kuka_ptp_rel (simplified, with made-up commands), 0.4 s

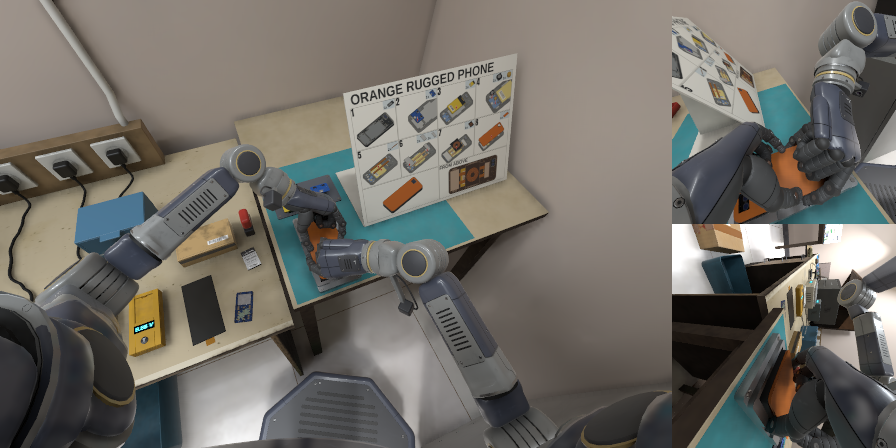R joints 55 11 -85 103 51 -59 -109, 414 58 21, 67 35 -66, -46 89 0, 47, tips 13 4 124, 14 88 125, 6 45 63, -10 43 56, -22 42 51. L joints 46 50 -78 85 87 -73 -25, 432 65 42, -37 -21 -90, -47 88 -1, 37, tips 16 -11 125, 15 -81 125, 6 -45 63, -10 -43 56, -22 -41 51. Torso joints 555. Base. Head 6 56. Camera 103 7 604, 55 6 -83, 11 -99 0

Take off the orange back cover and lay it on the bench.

R: GRIP(32.6)
R: SET_thumb({thumb_x 1.0, thumb_y 0.1, thumb_z -0.1})
L: PTP_REL {A1 -0.03, A2 0.05, A3 0.05, A4 0.11, A5 0.00, A6 -0.04, A7 0.16}
L: GRIP(22.6)
